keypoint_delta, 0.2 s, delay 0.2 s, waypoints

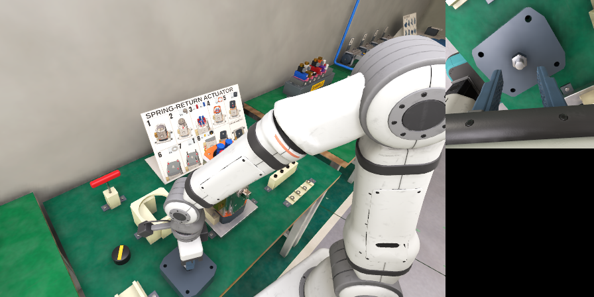R -37 605 289, 1 100 0, -29 0 96, 42. Base. Camera 1451, 5 65 76, 100 -8 0

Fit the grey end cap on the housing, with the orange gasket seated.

R501520500498500500498500500
